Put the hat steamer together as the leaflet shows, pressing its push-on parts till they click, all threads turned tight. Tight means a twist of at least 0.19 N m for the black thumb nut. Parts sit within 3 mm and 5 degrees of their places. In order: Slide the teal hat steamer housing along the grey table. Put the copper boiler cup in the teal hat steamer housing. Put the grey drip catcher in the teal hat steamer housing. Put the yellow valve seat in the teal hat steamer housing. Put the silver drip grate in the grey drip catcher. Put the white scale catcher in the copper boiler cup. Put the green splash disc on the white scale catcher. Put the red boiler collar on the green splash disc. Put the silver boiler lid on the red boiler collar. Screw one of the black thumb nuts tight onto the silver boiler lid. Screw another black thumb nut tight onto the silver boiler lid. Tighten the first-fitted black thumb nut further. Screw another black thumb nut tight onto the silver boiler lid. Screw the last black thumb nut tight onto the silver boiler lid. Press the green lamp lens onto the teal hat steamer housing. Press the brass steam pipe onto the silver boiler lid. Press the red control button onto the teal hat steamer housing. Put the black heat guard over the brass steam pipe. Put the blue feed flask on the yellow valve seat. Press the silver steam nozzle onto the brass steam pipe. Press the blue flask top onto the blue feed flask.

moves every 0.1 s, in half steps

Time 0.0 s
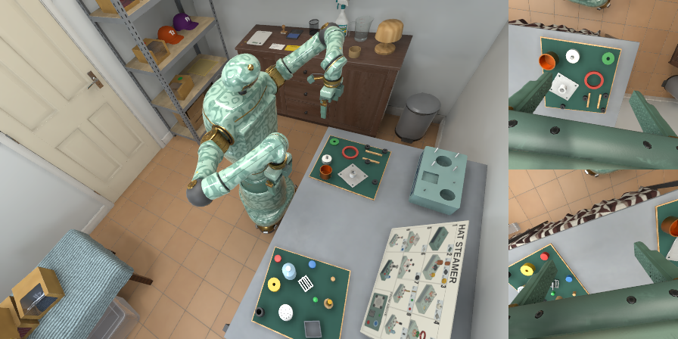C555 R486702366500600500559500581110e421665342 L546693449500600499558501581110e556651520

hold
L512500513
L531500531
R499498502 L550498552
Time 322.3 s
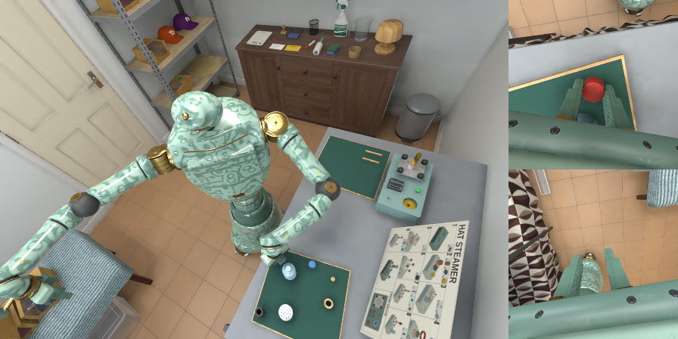C555 R287703276500600500409500542032e310664342 L473766309500600499577501563029e529705355

L509452506500498500500
L527448513500492500500
L550460522502486501500
L576472532502480501500e559482542
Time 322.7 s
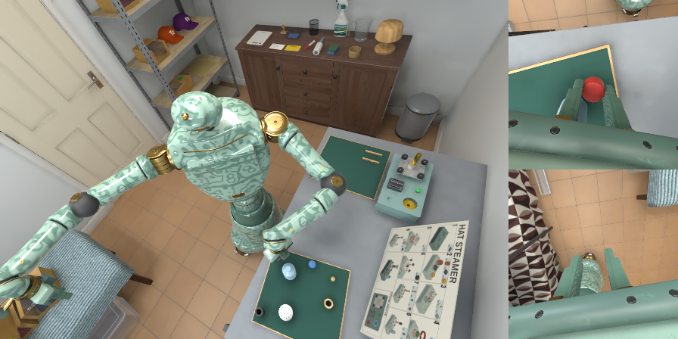C555 R287703276500600500409500542032e310664342 L479756312500600499574501568029e535699358

L592480538500476500500e570486562
L599484543500474500500
L601482544503474499500
L601484544503472499500
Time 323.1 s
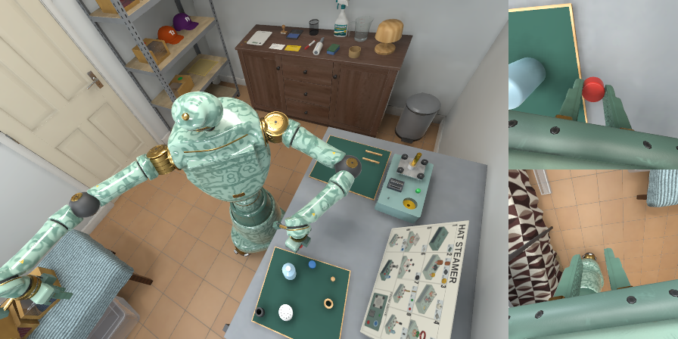C555 R287703276500600500409500542032e310664342 L500752321500600499560501580029e550695373

L601484544500472500500
L599484543500474500500
L602482542503474499500
L602482542503474499500
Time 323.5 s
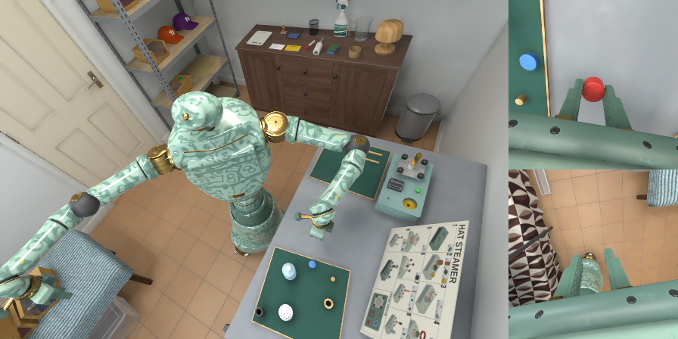C555 R287703276500600500409500542032e310664342 L522748330500600499542501591029e561689392

L600482541500472500500
L599484543500472500500
L599484543500474500500
L600484541501474498500
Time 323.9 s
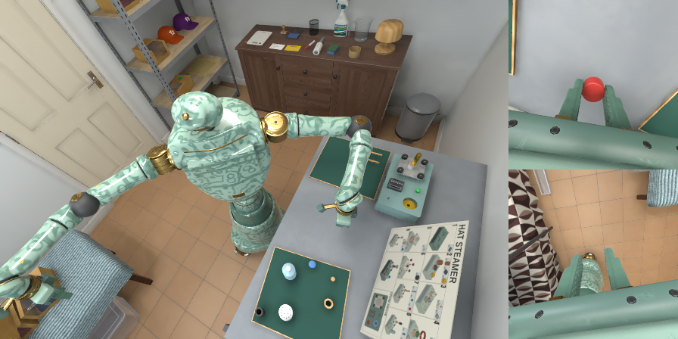C555 R287703276500600500409500542032e310664342 L544745340499600499522501597029e565683409

L600484541501474498500
L600484541500474500500
L601482544500474500500
L601482544501474498500
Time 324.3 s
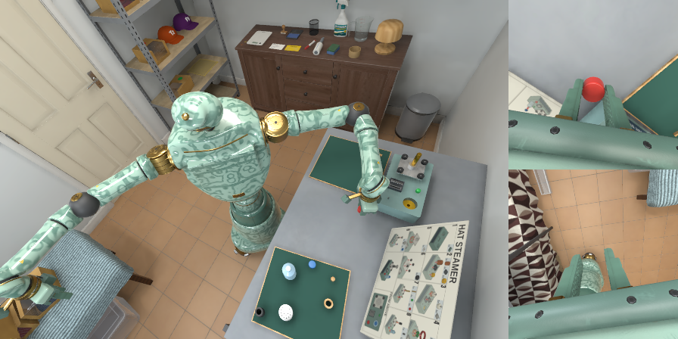C555 R287703276500600500409500542032e310664342 L566741349500600499502501600029e565678421

L600482541501472498500
L600484541501472498500
L593486541500476500500
L575496534500480500500
